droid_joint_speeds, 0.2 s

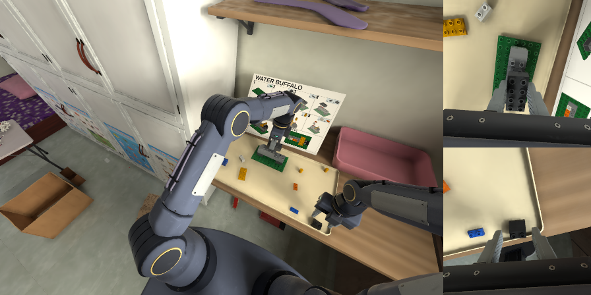R joints -5 19 -11 127 -29 35 37, 345 -243 888, 0 1 -100, -31 -95 -1, 47. L joints -27 62 -7 56 -13 71 114, 589 -8 935, 0 1 -100, 100 -7 0, 31. Torso joints 511. Base. Camera 44 27 1519, 59 23 -78, 37 -93 0

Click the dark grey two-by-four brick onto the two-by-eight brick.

[0.00, 0.00, 0.00, 0.00, 0.00, 0.00, 0.00, 0.58, -0.21, 0.21, 0.07, -0.09, 0.01, -0.05, 0.01, 0.81, 0.000, 0.000, 0.000, 0.00]
